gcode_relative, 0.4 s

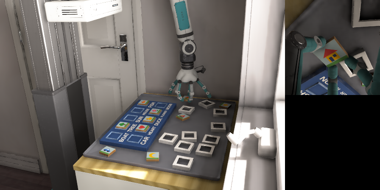R 487 197 49, 0 0 -100, -6 -100 0, 45, tips 0 -31 147, 101 -32 139, 17 25 147, -17 25 147, -100 -32 139. Camera 791 -1118 612, -35 86 -37, 93 36 -6

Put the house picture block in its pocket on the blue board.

G91 G1 X-75.6 Y-60.4 Z24.6 A0.3 B-1.0 C34.9 S30.4
M100 (index) -1.9 0.9 1.3
